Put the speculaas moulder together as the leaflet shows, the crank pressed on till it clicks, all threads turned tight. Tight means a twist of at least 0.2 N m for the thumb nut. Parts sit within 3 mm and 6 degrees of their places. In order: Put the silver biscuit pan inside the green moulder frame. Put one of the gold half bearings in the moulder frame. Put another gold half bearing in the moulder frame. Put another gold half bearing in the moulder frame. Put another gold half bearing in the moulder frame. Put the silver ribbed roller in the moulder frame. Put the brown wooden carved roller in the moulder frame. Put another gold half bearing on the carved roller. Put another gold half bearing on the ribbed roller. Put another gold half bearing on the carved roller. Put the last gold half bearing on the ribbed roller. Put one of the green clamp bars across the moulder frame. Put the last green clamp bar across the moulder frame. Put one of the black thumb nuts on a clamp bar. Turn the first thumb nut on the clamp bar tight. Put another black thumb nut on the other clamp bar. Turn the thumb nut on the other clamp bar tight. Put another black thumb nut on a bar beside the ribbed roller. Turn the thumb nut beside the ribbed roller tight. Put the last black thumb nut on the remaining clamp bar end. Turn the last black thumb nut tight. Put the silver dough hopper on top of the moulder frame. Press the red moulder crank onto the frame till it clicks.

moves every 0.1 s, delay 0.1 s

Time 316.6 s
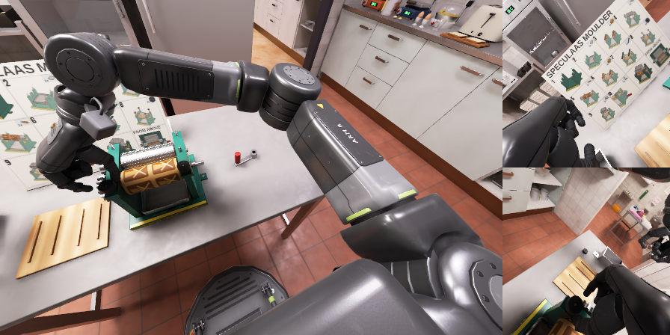C554 R427576293501600500419501442021t514522625i515570625m507544574r490540566l478539559e520542324 L359563288500600500523500403018t517476606i517431607m506456574r490460566l479460559e371535189

R527499506500491501500t506506500i500501500
R510500524500491500500
R489499527499490499500
R476500511500491499500t499500500
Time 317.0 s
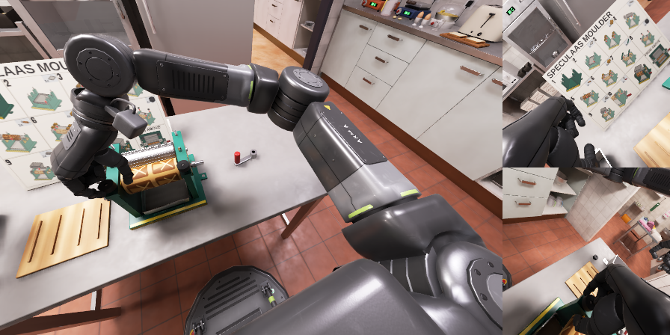C554 R434576293500600501427500432022t515523625i516575626m507544574r490540566l478539559e523545326 L358562288500600500523500403018t517476606i517431607m506456574r490460566l479460559e370535190

R478500490500491500500t499500500i499491499e471497487
R497499473500491500500i500497500
R517498474501491501500i500499500
R527498493500491501500t502501500
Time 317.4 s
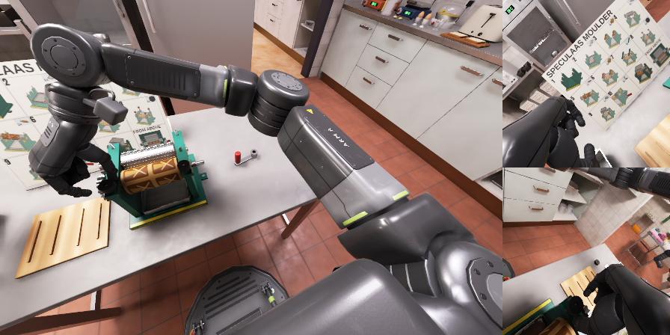C554 R427576291501600500437501423020t513522625i515570625m507544574r490540566l478539559e515544322 L359562288500600500523500403018t517476606i517431607m506456574r490460566l479460559e371535189

R524498513500491500500t507506500
R502499526500491500500
R482499523500491500500t501501500e473496487
R474500504500491500500e469488483
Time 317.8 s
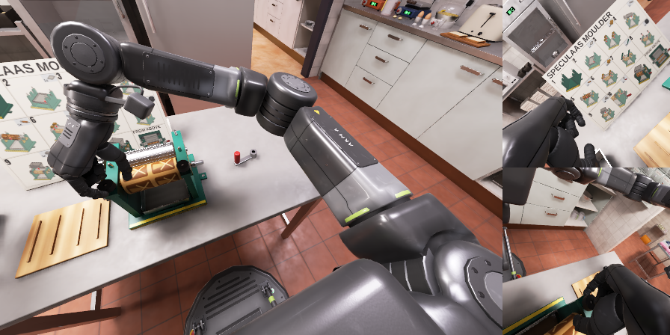C554 R434576294500600500447500415022t516523625i516575626m507544574r490540566l478539559e517547324 L358562288500600500523500403018t517476606i517431607m506456574r490460566l479460559e370535190

R482500484500491500500i500492499e477481486
R504499473501491500500e496480496
R522498479501492500500i500499500e512485505
R519498496500495500500e511494505
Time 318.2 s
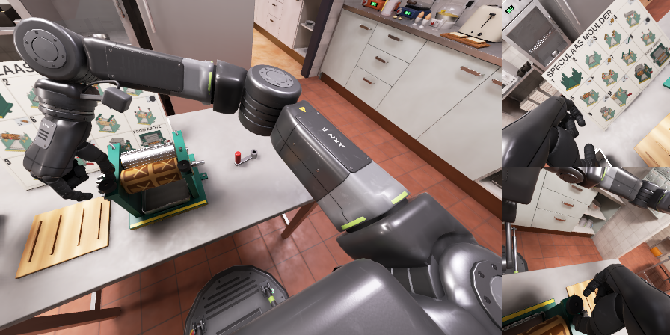C554 R428576291500600501459501409021t514522625i515570625m507544574r490540566l478539559e511540319 L359563288500600500523500403018t517476606i517431607m506456574r490460566l479460559e372535190

R505498510t505506499i500501500e500496499
R496499513t503505499e494496496
Rt501501500
Rt499500500
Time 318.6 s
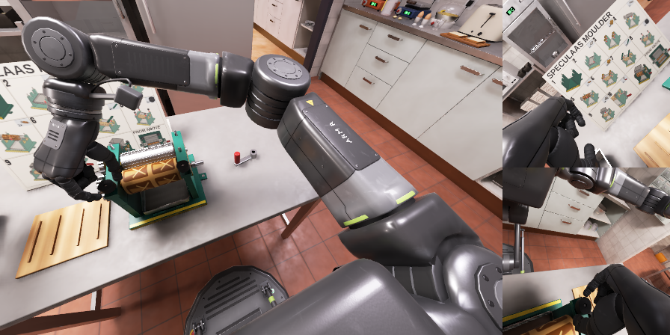C554 R430576293500600501463501407019t516523624i515571625m507544574r490540566l478539559e512538320 L358562288500600500523500403018t517476606i517431607m506456574r490460566l479460559e371535190

Rt499499500
hold
hold
R501498499500499500500t500503500i500497500
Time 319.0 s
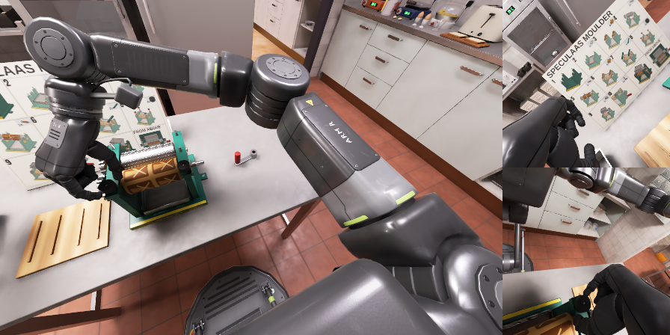C554 R430576293500600500463501407020t515523624i515571625m507544574r490540566l478539559e512538320 L359562288500600500523500403018t517476606i517431607m506456574r490460566l479460559e371535190

R501498498t500505500i500495500
R501498498
R501498499500500501500t500504500i500495500
Rt500504500i500495500
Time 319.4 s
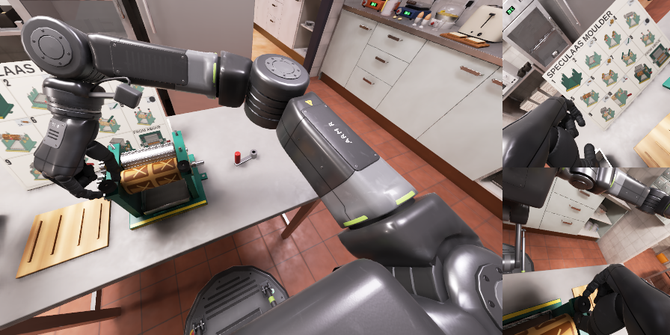C554 R430576292501600500464501407014t515527624i515567625m507544574r490540566l478539559e512538320 L359562288500600500523500403018t517476606i517431607m506456574r490460566l479460559e371535190

Rt499500500i500499500
Rt501518495i502482494m500500499r500500499l501500499
Rt504535484i507465483m500500497r500500497l501500497
Rt507547474i510455472
Rm500500497r500500497l501500497
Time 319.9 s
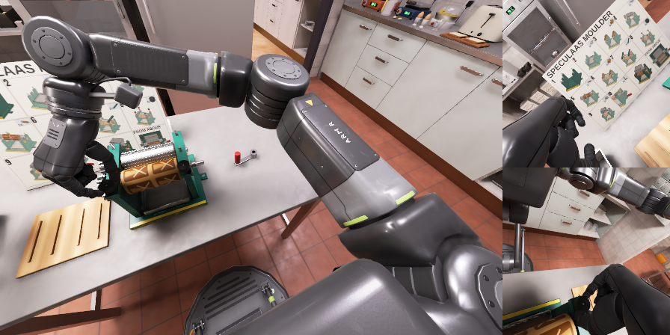C554 R430576293500600500464500407009t515530624i515564625m507544572r490540564l479539557e512538320 L359562288500600500523500403018t517476606i517431607m506456574r490460566l479460559e371535190

Ri510455472m500500497r500500497l501501498
Rm500500497l501501498
Rt506544475m500500497r500500497l500500498
hold
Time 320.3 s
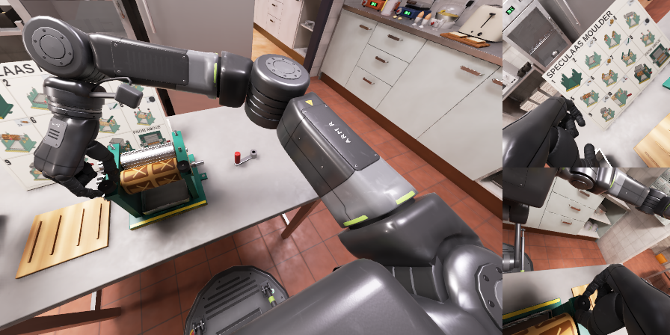C554 R430576293500600500464500407009t516531624i515565625m507544568r490540560l479540554e512538320 L359562288500600500523500403018t517476606i517431607m506456574r490460566l479460559e371535189

Ri510454471m500500497r500501497l500500498
R501498498500507500500
R501498498500519500500m500500497r500501498l500501498
R501498498500529500500
R501498498500533501500e524483508
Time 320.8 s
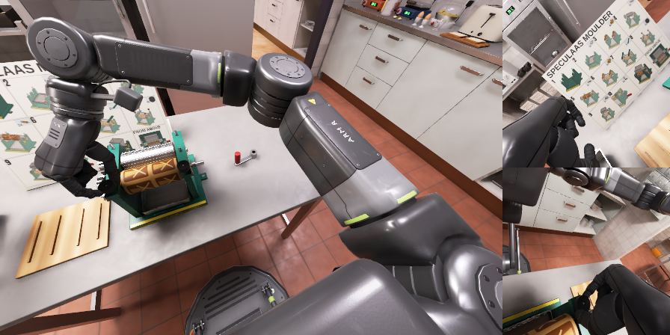C554 R430576293500600500454500411009t515531624i515565625m507544565r490541557l479540552e515537321 L359562288500600500523500403018t517476606i517431607m506456574r490460566l479460559e371535189

R501498498500534501500i510454472m500501499r500501499l500501499
R501498498500534501500
R500498498500534500500
R500498499500534500500e512464492 Le500500500
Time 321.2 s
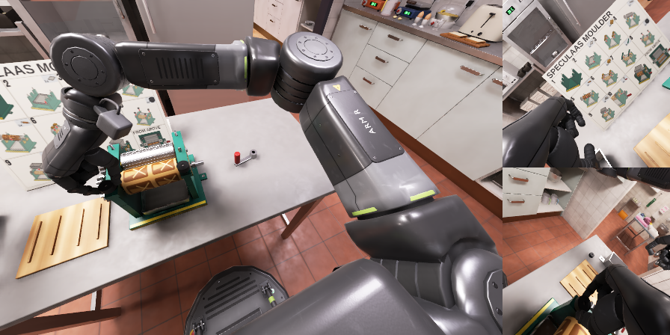C554 R430576293500600501419501441009t514531624i515565625m507545563r490542556l478542551e524530324 L358562288500600500523500403018t517476606i517431607m506456574r490460566l479460559e371535189

R500498499500534501500
R500498499500534501500
R500498499500534501500e497453474
R499498499500534501500
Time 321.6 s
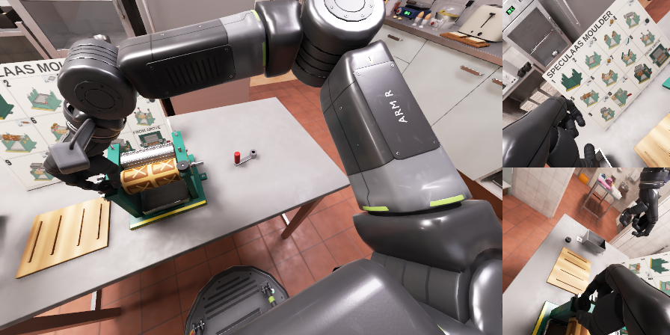C554 R430576293501600500401501484009t514531624i515565625m507545563r490542556l478542551e528515320 L358562288500600500523500403018t517476606i517431607m506456574r490460566l479460559e371535190

R499498499500534501500
R500498499500534501500
R500498500501534500500t511545474r499501500
R500498500501534500500e481487478
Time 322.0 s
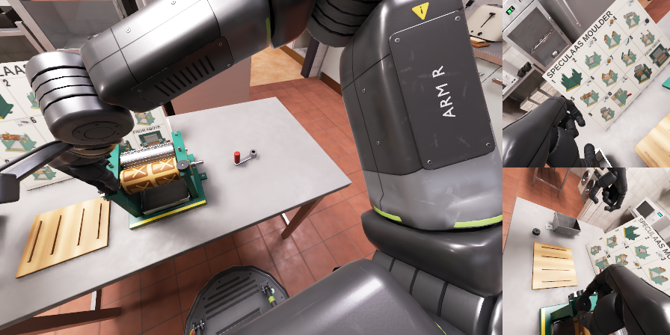C554 R430576292500600499405500530009t511531623i515565625m507545563r490542556l478542551e524499308 L358562288500600500523500403018t517476606i517431607m506456574r490460566l479460559e370535190

R500498500501534500500e480503491
R500498501501534501500e479514500
R500498501501534500500e477519503
R499498500500534500500e474523503
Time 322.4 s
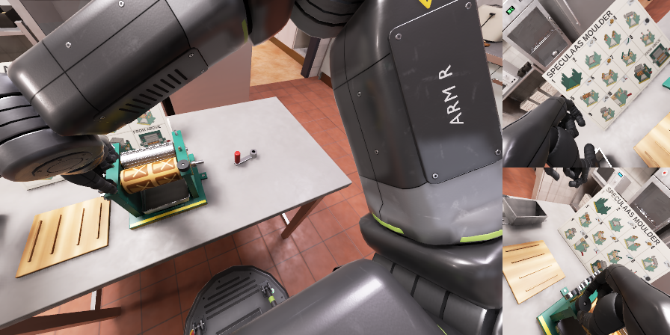C554 R430576292500600500428500569009t512531623i515565625m507545563r490543556l478542551e517498303 L358562288500600500523500403018t517476606i517431607m506456574r490460566l479460559e371535190

R499498500500534500500e472527503
R500498501501534500500e472528501
R500498501501534500500e471532500
R500498501501534500500e472533498
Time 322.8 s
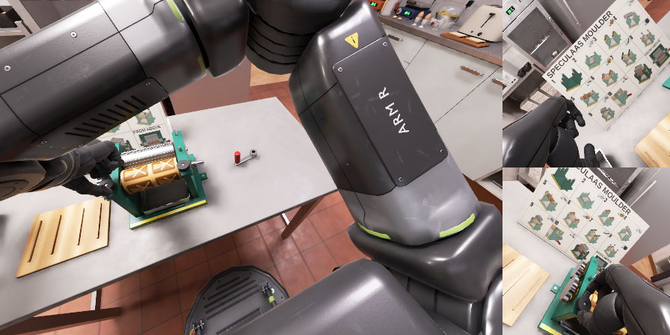C554 R430576292500600500467501594009t511531623i515565625m507545563r490543556l478542551e507508304 L358562288500600500523500403018t517476606i517431607m506456574r490460566l479460559e371535190

R501498501500527500500t513544474i510454473
R501498501500515500500
hold
hold
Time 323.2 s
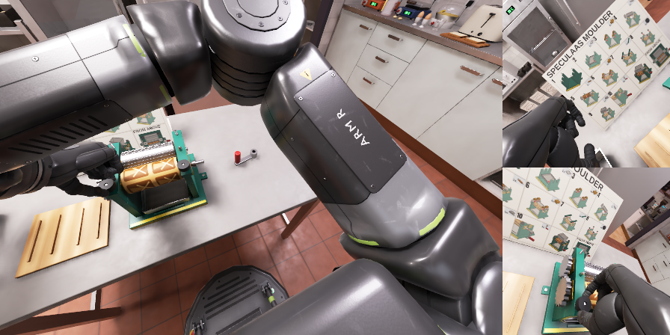C554 R431576292500600499501501600009t512531623i515565625m507545563r490543556l478542551e500516303 L359562288500600500523500403018t517476606i517431607m506456574r490460566l479460559e371535190

hold
Rt509535484i507463482
Rt503513496i502486496
Rt500499500i500501500
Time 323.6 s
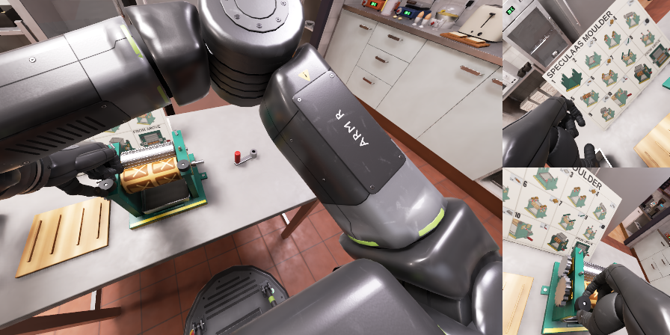C554 R430576292501600500502500600009t513531624i515565625m507545563r490543556l478542551e500516303 L359562288500600500523500403018t517476606i517431607m506456574r490460566l479460559e371535190

Ri500502500
Rt501500499i500502500
Rt501500499i500502500
Rt501495500i500505500m500500502r500499501l500499501
Rt502493500m500499505r500500503l501497503
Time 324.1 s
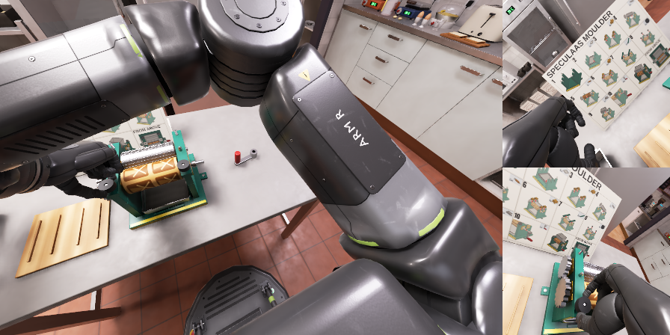C554 R430576292500600500502500600014t512527623i515568625m507545563r490543556l478542551e500516303 L359562288500600500523500403018t517476606i517431607m506456574r490460566l479460559e371535190

R502498500500497500500t503495501m499500506r500499504l500499504
R502499500500478500500t502498501i500499501m499500506r501497505l501499503
R502499501500457500500i500499500m500500506r500498506l501500505
R502499501500445501500t500501500m500500502
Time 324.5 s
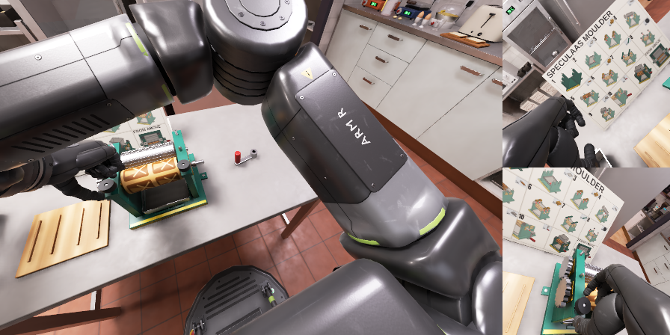C554 R430576293501600500491500600022t515521624i515572625m506544569r490541561l478540554e502516305 L359562288500600500523500403018t517476606i517431607m506456574r490460566l479460559e371535190

R502499500500443501500m500500502r500501503l500500504
R502499499500443500500t500501500m500500502r500500502e539517530
R501499499500442500500m500500502
R501499499500446501500m500500501
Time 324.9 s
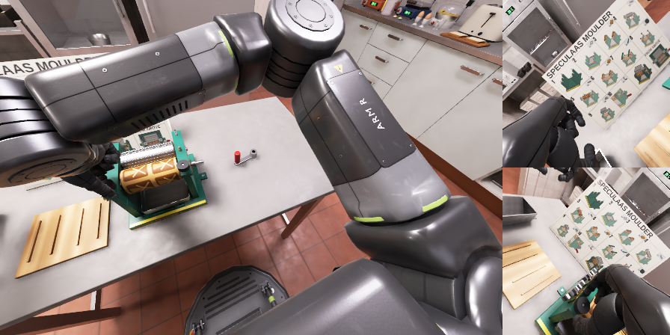C554 R430576293501600500424501565020t515522624i515571625m506544573r490540566l479539559e517521318 L359562288500600500523500403018t517476606i517431607m506456574r490460566l479460559e371535190

R501499500499449501500e522527517
R501499500499450501500
R501498500499451501500
R501499500499452501500
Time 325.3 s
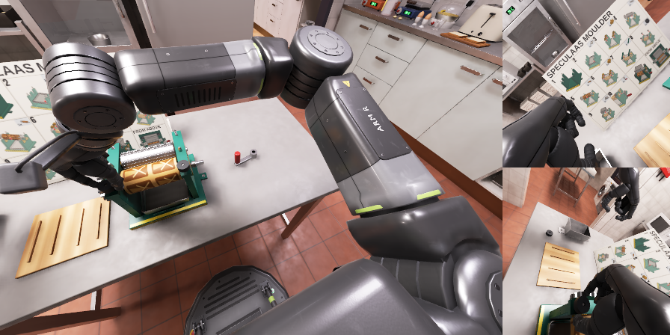C554 R430576293501600501400501498020t515523624i515571625m506544574r490540566l478539559e527531325 L358562288500600500523500403018t517476606i517431607m506456574r490460566l479460559e371535190

R501499500500450500500
R501499499500448500500
R501499499500445500500
R501499499499449500500e460504481
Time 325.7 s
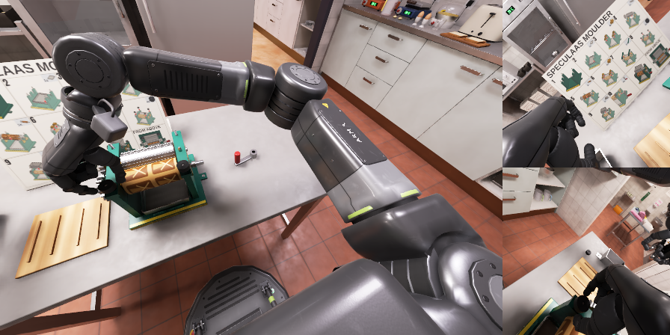C554 R430576293501600500424501434020t515523624i515571625m506544574r490540566l478539559e521544325 L358562288500600500523500403018t517476606i517431607m506456574r490460566l479460559e371535189

R501499499500467501500
R502498500500487501500
hold
hold
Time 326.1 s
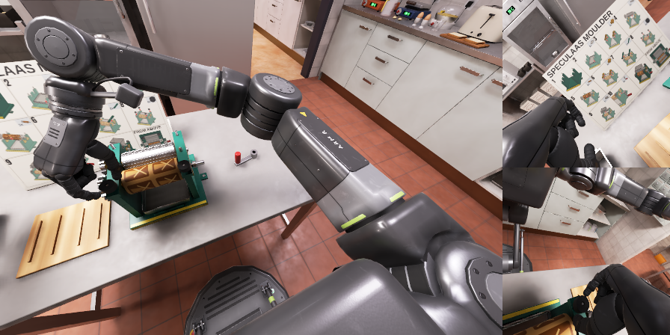C554 R430576293500600499464499407020t515523624i515571625m506544574r490540566l478539559e511545320 L359562288500600500523500403018t517476606i517431607m506456574r490460566l479460559e371535190

hold
R500499499501500500500
Rt500503500i500498500
R501500498t500505500i500496500e499494499
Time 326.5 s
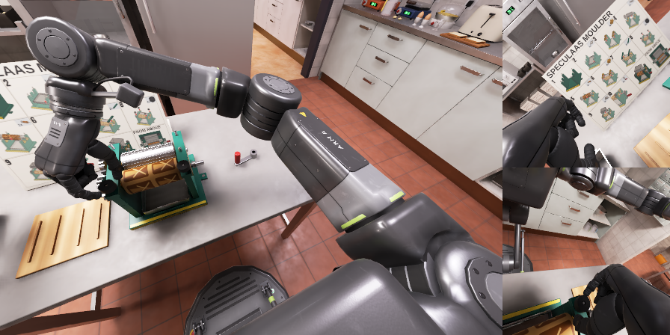C554 R430576293500600500464500407020t515523624i515571625m506544574r490540566l478539559e511545320 L359562288500600500523500403018t517476606i517431607m506456574r490460566l479460559e371535190

R501500498501501499500t500505500e499492499
R501499498t500505500i500496500e497494498
Rt500502500i500496500e499498499
Rt500499500
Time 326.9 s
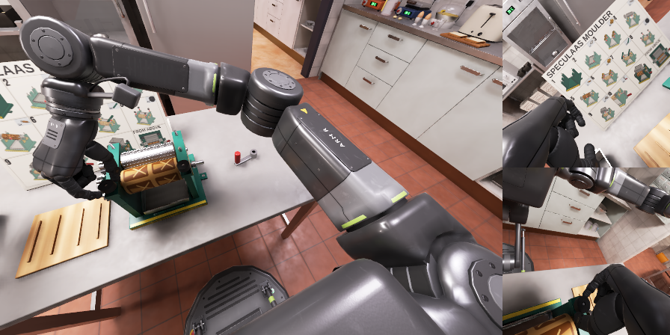C554 R430576292501600501463501407014t515527625i515567625m506544574r490540566l478539559e511543320 L359562288500600500523500403018t517476606i517431607m506456574r490460566l479460559e371535190

R501500499i500496500
Rt501513497i501491498r500500499
Rt503532488i504474489m500500497r500500497l501500498
Rt506547476i508461477
